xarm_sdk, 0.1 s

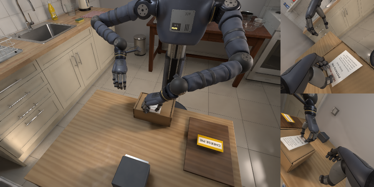R 435 -258 159, 23 6 -97, 94 25 24, 60, tips 15 9 124, 21 84 125, 4 84 125, -13 84 121, -27 87 110. L 523 -77 95, 0 0 -100, 9 100 0, 25, tips 17 -28 124, 21 -67 125, 4 -68 125, -12 -70 122, -27 -72 109. Camera 1024 -12 680, -70 -18 -69, -24 97 -1
right.set_servo_cartesian([435.5, -258.2, 159.1, 166.1, 0.1, 104.9])
right.set_gripper_position(533)
right.move_thumb(15.1, 9.2, 124.3)
right.move_index(21.5, 84.3, 125.4)
right.move_middle(4.1, 84.4, 125.4)
right.move_ring(-12.7, 84.5, 121.3)
right.move_little(-27.1, 87.4, 109.5)
left.set_servo_cartesian([522.8, -77.2, 94.9, -179.7, 0.1, 175.1])
left.set_gripper_position(218)
left.move_thumb(17.2, -27.7, 123.7)
left.move_index(20.8, -67.0, 125.1)
left.move_middle(3.9, -67.7, 124.7)
left.move_ring(-12.3, -70.0, 121.6)
left.move_little(-27.5, -72.1, 109.0)

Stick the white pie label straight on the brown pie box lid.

right.set_servo_cartesian([435.6, -257.9, 157.6, 166.1, 0.1, 105.0])
right.set_gripper_position(531)
right.move_thumb(15.5, 9.6, 124.2)
right.move_index(21.5, 84.5, 125.4)
right.move_middle(4.2, 84.8, 125.3)
right.move_ring(-12.7, 84.7, 121.3)
right.move_little(-27.1, 87.3, 109.6)
left.set_servo_cartesian([524.0, -75.4, 89.6, -180.0, 0.0, 175.1])
left.set_gripper_position(244)
left.move_thumb(15.5, -25.8, 124.1)
left.move_index(20.7, -68.3, 125.5)
left.move_middle(3.9, -68.7, 125.1)
left.move_ring(-12.4, -69.9, 121.6)
left.move_little(-27.4, -72.6, 109.0)
